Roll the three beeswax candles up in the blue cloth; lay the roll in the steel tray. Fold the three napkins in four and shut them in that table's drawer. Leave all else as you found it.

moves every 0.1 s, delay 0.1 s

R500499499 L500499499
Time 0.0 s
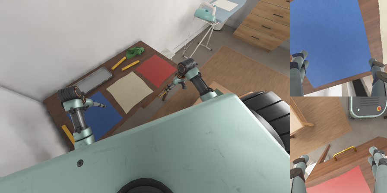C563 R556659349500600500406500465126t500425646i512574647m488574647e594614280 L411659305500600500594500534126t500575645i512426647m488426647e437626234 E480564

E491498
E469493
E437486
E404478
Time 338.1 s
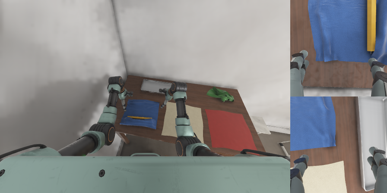C555 R535665360477593527522478595126t500425645i512574646m488573646e549624265 L464670357518598495481499402126t500575646i512426647m488426647e450617280 E500555

R489509488495499504500m500501500 L499505498500500501500
R490510488495499503500 L500505498500500502500
R491509489495499503500 L500505498
R492508491495500504500 L500505497501500501500
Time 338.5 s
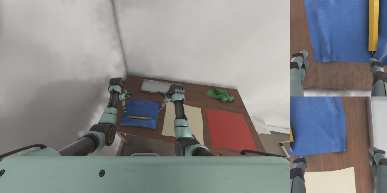C555 R531669355472594520522486597126t500424645i512574646m488574646e548624264 L463673356516599495481498402126t500575646i512426647m488426647e450617279 E500555

R493508491495500504500 L500506497501500501500
R494508492497499502500 L500505498500500502500
R495508492498499502500 L500505498
R495508492498499502500 L500504499501500501500
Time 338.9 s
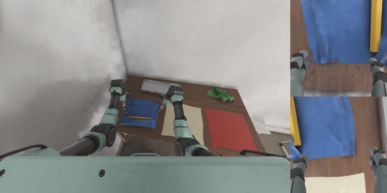C555 R527673351467594514522493597126t500424645i512574646m488574646e548624264 L463676356513599496481498402126t500575646i512426647m488426647e451618279 E500555

R496508493498499501500 L499505498501500501500
R495508493498499501500 L499505498500500502500
R496507493498499502500 L500504498
R497507494498499502500 L500503499
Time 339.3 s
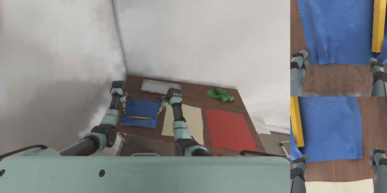C555 R525677348465593510520497598126t500424645i512574646m488574646e548625263 L463678355511599496481498402126t500575646i512426647m488426647e452618278 E500555

R497506495498499501500 L500503498501500501500
R497505495 L500502498
R497504496499500501500 L500502498
hold
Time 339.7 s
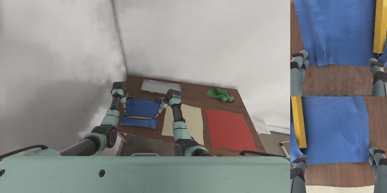C555 R524680347464593508519499598126t500424645i512574646m488574646e548625262 L463680355511599497481499402126t500575646i512426647m488426647e452618277 E500555

R500500499
hold
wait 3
L499498499
L499498500
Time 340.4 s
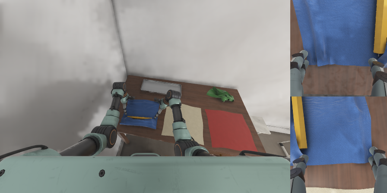C555 R524680347463593507519500598126t500424645i512574646m488574646e548625262 L463680355511599497481499402126t500575646i512426647m488426647e452618277 E500555

L499498500
hold
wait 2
R500500500 L501501499500500501500
R500502501 L501503499
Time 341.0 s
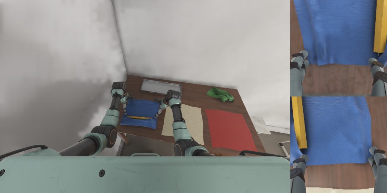C555 R524680347463593507519500598126t500424645i512574646m488574646e548625263 L463680355510599496481498402126t500575646i512426647m488426647e452618278 E500555

R500503502500499500500 L502504499
R500503502 L501504499
R500503502 L501504499
R500502501 L501503499
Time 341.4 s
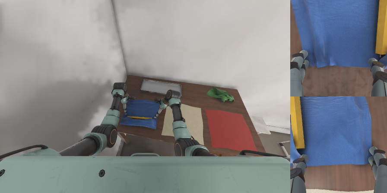C555 R524682348463593507519500598126t500424645i512574646m488574646e548624264 L463682355510599496481498402126t500575646i512426647m488426647e452618278 E500555

L501501499
hold
hold
R500500499 L500500499
R499501500 L500501499
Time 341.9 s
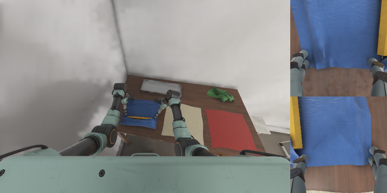C555 R524683348463593507519500598126t500424645i512574646m488574646e548624264 L463683355510599496481498402126t500575646i512426647m488426647e452618278 E500555

R499501500 L500501499
R499501499 L500501499
R499501499 L500502499
R499501499 L500502499
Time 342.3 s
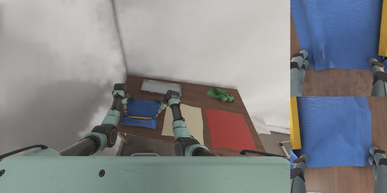C555 R523683348463593507519500598126t500424645i512574646m488574646e548624265 L464684355510599497481499402126t500575646i512426647m488426646e452618278 E500555

R499501499 L500502498
R499502499 L500502498
hold
Lm500502501
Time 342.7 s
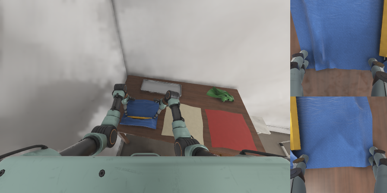C554 R523684349463593508519499598126t500424645i512574646m488575646e548624265 L464684356510599497481499402126t500575646i512426647m488425646e452618278 E500555

R500501500
Rm500498501
hold
R499501499t500502501i500498501m500497501 Lt500498501i500502501m500503501
R499502498500501500500t500508503i500494502m500493503 L500502498499501500500t500492502i500506502m500507502
R499502497t500513504i500490503m500489504 L500502496t500495500i500505500m500506500
R499501495t500518505i500487504m500484505 L500502495
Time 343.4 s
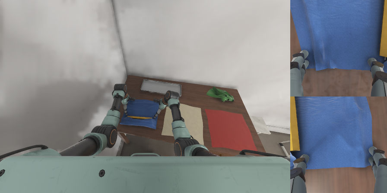C554 R523684349464593509520498598125t500428647i512569648m488573647e547624264 L464684355510599498480500402124t500570647i512431648m488427646e452618278 E500555

R499502495500500499500t500517504i500489503m500485504 L499502495t500498499i500502499m500505500
R499503495
R500503495t500512502i500495500m500490502 Lt500495501i500504501m500508502
R500503495 L501502500t500487503i500510502m500513503
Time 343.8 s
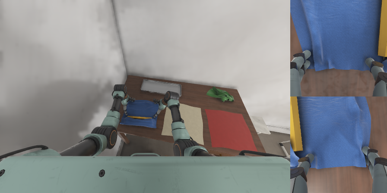C554 R522683348464593509519498598108t500437649i512559651m488565649e547625263 L463684355510599498480500402120t500568646i512433647m488429646e452619277 E500555

R500503496t500510501i500497500m500491501 L501502501t500482503i500514503m500518504
R500503496t500510500i500497500m500490501 L501503500i500512502
R500503497500500499500t500510499i500496499m500490500 L500503501t500486502i500508501m500514503
R500503500t500509499i500495499m500490500 L500504501t500489501i500506500m500513502
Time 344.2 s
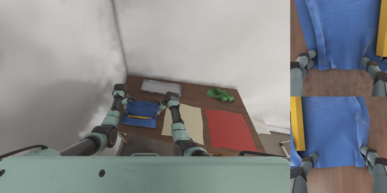C554 R522683346465593509520498598093t500446649i512554651m488559649e546625262 L464684356510600498480500402095t500555648i512446650m488439648e452618279 E500555

R501502502t500509499i500495499m500490500 L500503501t500491500m500512501
R501502502t500509498i500495498m500489499 L500503501t500491499i500505499m500512500
R501502502499501499500t500508498i500494498m500489499 L500503500t500491498i500506499m500513500
R500502501t500507498i500494498m500488499 L500503499t500491498i500507499m500513500
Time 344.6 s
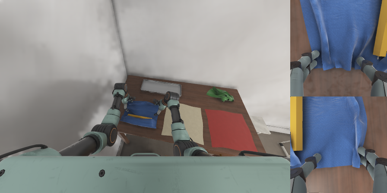C554 R523683347465593510520497598078t500455648i512548649m488553648e546625262 L464684357510599498480500402081t500547648i512452649m488446648e452617280 E500555

R500502500t500508498i500492498m500487499 L500502499t500492497i500507498m500514499
R500501500t500509498i500491499m500486499 L500502500t500491498i500508498m500515499
R500501500t500510497i500489498m500484498 L500502501t500491498i500509498m500515499
R500501501t500489500i500507500m500503500 L501501501t500490498i500511498m500515499
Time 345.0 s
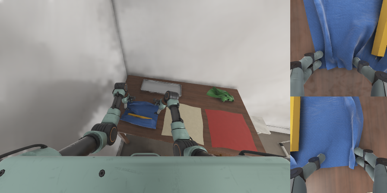C554 R523683349466594510520497598055t500467645i512537647m488540646e546624263 L464684359510599498480500402056t500535645i512462647m488460646e452616281 E500555

R500501501500500500500t500489501i500507500m500504500 L501501500t500494499i500507499m500510499
R501501501500500499500m500507501 L500501500t500503500i500499500m500501500
R501501502t500499500i500499500m500503501 L500501501t500510501i500493501m500493501
R500501503 L500501502t500512501i500491501m500491501
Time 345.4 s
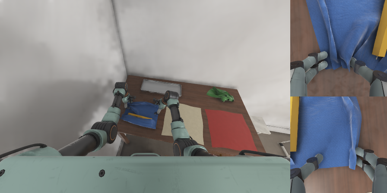C554 R523683349467594510520497598069t500456646i512543647m488541646e546624265 L464684359510599497480499402048t500532644i512467646m488468645e452615283 E500555

R500501503i500499500m500499500 L501501503t500505500i500496500m500493501
R501501503t500506500i500496500m500496500 L501501503t500501500m500494501
R501501503t500511499i500493499m500493499 L501501502t500496500i500503500m500502501
R501501502500500499500t500516498i500488499m500489499 L501502502t500490499i500508499m500507500
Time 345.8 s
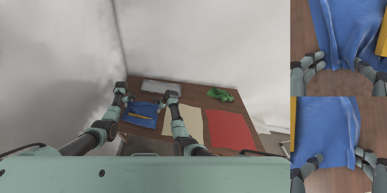C554 R523683351467594510520497598062t500460646i512540647m488537646e547624266 L465684361510599497480499402060t500540645i512461646m488464646e452614284 E500555

R501501502t500514497i500488498m500489499 L501502501t500484498i500512499m500512499
R500501502t500514497i500487498m500486498 L500501501t500483497i500514498m500513498
R500501501i500490499m500488499 L500501501t500485497i500513498m500513498
R500501501t500494503i500502502m500502502 L501501501i500510499m500510499
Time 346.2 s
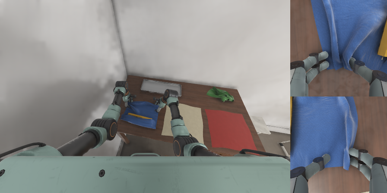C555 R524684352468594510520496598031t500477643i512526645m488526645e547623267 L465684362510599497480499402031t500523643i512474645m488476644e452613286 E500555

R500500501500500499500t500493503i500503502m500504503 L501500501t500495500
R500501501m500506503 L501500501t500500501m500503501
R500501502t500502500i500498500m500502501 L500501502i500500501m500500502
R501501503500500500500t500508498i500494499m500498500 L500501503t500504502i500497501m500497502
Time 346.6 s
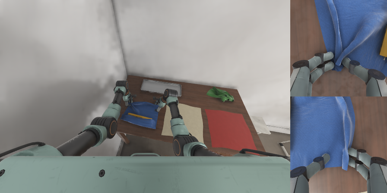C554 R524684353469595510520496598036t500472645i512527647m488523645e546623268 L465685363510599497480499402017t500517642i512481644m488484644e452612287 E500555

R501501503t500512497i500491498m500495499 L501501503t500506503i500497502m500493503
R501501503501500500500t500515495i500488496m500491498 L501501502m500491504
R501501503t500510497i500492498m500494499 L501502502t500501501m500495503
Rt500509498i500492499m500492499 L500502501t500493498i500505498m500502500
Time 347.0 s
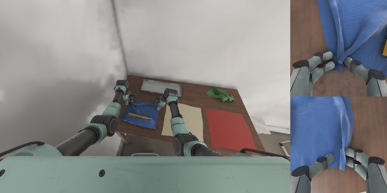C554 R524684355469594511521495598011t500487641i512516644m488516644e547622269 L466684365510599497480499402024t500522645i512478646m488484645e452610289 E500555

R500500502501501499500t500503500i500496500m500495500 L500502501t500486495i500510497m500507498
R500500503t500505499i500494499m500494499 L500501502t500485495i500511497m500508498
R500500502t500503500m500496500 L500501502501500500500t500489496i500509498m500507499
R500500502501500499500t500505499i500495499m500496500 L500500502t500493498i500507499m500506500
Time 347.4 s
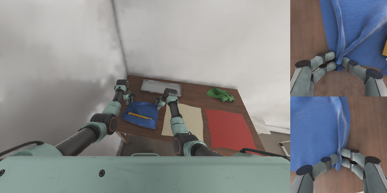C555 R524684356470595513521494598001t500492640i512511643m488509643e547622269 L466685366510599497480499402004t500510641i512487644m488491643e452609290 E500555

R500500502502501499500t500505499i500495499m500496500 L501500501t500494499i500505499m500505500
R500500502502501499500t500505499m500496500 L501500502t500494498i500505499m500505499
R500500502503501499500t500505498i500496499m500496499 L501501502t500493498i500505499m500505499
R500501503503501499500t500506498i500495499m500495499 L500501503m500505499
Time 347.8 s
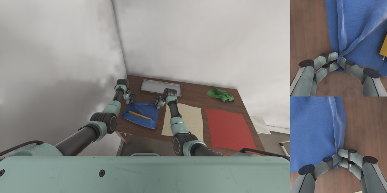C554 R524684358472595516522490597000t500495641i512507643m488506643e546622269 L466685367510600498480499402000t500508641i512492643m488494643e452608292 E500555

R500501502503501500500 L500501502t500492498i500505499m500505499
Lt500492497m500506498
Rt500507498i500495499m500495499 Lt500491496i500505498
Rt500507497i500495498 Lt500491496i500506498m500507498
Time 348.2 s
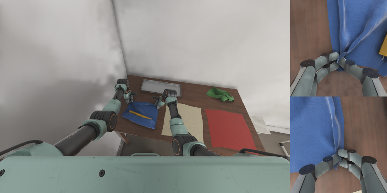C554 R524684358472594519523488596000t500494642i512506644m488506643e545623268 L466685368510600498480500402000t500507642i512492644m488494644e452607293 E500555

Rt500508497i500494498m500494499
Rm500494498
hold
Rt500509496m500493498 Lt500490496
Ri500494497
Lm500507498
Ri500493497 Li500507497m500508497
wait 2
L500502500498499500500i500506498
L500497505492499501500t500495498i500502499m500503499
